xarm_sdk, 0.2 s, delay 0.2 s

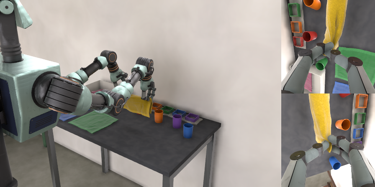R 735 -92 213, 34 14 -93, 94 0 34, 0, tips 0 -6 142, 12 7 146, -12 12 144. L 735 90 214, 33 -13 -93, -94 0 -34, 0, tips 0 -1 141, 12 4 145, -12 -12 143. Base. Camera -446 -945 844, 73 56 -38, 61 -79 -1
right.set_servo_cartesian([735.0, -92.4, 213.2, 160.0, -7.4, 92.6])
right.set_gripper_position(0)
right.move_thumb(0.0, -6.1, 142.0)
right.move_index(11.5, 7.1, 146.4)
right.move_middle(-11.5, 12.1, 143.8)
left.set_servo_cartesian([735.0, 89.6, 213.7, -160.3, -7.1, -92.7])
left.set_gripper_position(0)
left.move_thumb(0.0, -0.5, 140.6)
left.move_index(11.5, 3.6, 144.6)
left.move_middle(-11.5, -12.2, 143.5)
base.move(0.0, 0.0, 0.0)

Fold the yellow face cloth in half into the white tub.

right.set_servo_cartesian([748.3, -93.3, 222.0, 157.7, -7.4, 92.9])
right.move_thumb(0.0, 15.4, 128.8)
right.move_index(11.5, -17.8, 133.1)
right.move_middle(-11.5, -2.2, 137.4)
left.set_servo_cartesian([747.2, 89.4, 221.2, -158.1, -7.4, -92.9])
left.move_thumb(0.0, -18.7, 128.5)
left.move_index(11.5, 23.2, 132.3)
left.move_middle(-11.5, 1.3, 137.2)
base.move(0.0, 0.1, 0.0)
